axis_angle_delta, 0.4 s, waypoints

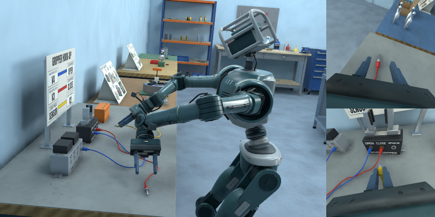R 606 -13 74, 77 26 -59, 33 -94 1, 13. L 446 479 66, -13 79 -60, 99 17 0, 53. Base. Camera 387 1661 608, 1 -97 -25, -100 -3 7

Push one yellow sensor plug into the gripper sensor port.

right position: 5.1 -2.1 -1.4; rotation: 0.00 -0.04 -1.00 16.1; gripper: 0.1
left position: 0.0 0.0 0.0
base: 0.0 0.0 0.0
